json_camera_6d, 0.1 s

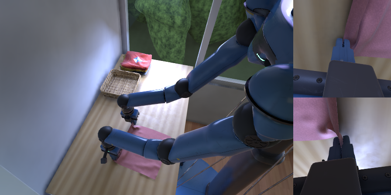R -79 151 1212, 17 59 79, -94 -13 31, 6. L -175 324 1072, 5 69 72, 92 24 -30, 2. Base. Camera 1036, 3 -66 -75
{"right": {"position": [-0.079, 0.151, 1.212], "rotation": [-0.288, 0.797, -0.531, -0.942, -0.134, 0.308], "gripper": 0.006}, "left": {"position": [-0.175, 0.324, 1.072], "rotation": [0.377, -0.685, 0.623, 0.925, 0.240, -0.296], "gripper": 0.002}, "base": [0.000, 0.000, 0.000]}

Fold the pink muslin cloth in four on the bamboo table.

{"right": {"position": [-0.080, 0.151, 1.212], "rotation": [-0.287, 0.797, -0.531, -0.942, -0.134, 0.309], "gripper": 0.000}, "left": {"position": [-0.175, 0.325, 1.072], "rotation": [0.377, -0.686, 0.623, 0.925, 0.239, -0.297], "gripper": 0.000}, "base": [0.000, 0.000, 0.000]}
